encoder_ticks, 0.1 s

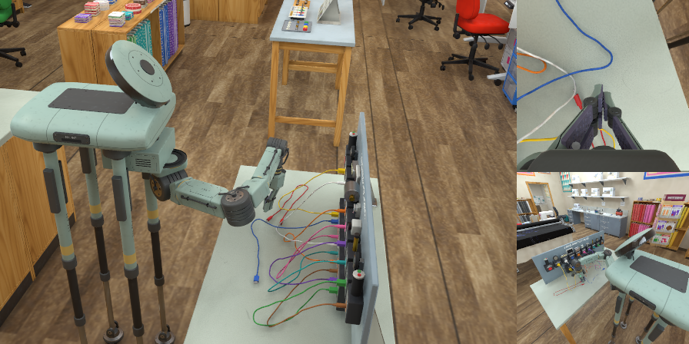R joints 42 100 -78 122 109 -102 -160, 573 108 68, -9 -12 -99, -88 47 2, 0. Torso joints 583. Base. Camera 730 -1613 1259, -10 85 -52, 99 13 3
2527,3190,1164,3441,3292,884,232,0,583,0,0,2048

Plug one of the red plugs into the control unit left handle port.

2485,3186,1147,3407,3273,888,233,23,583,0,0,2048
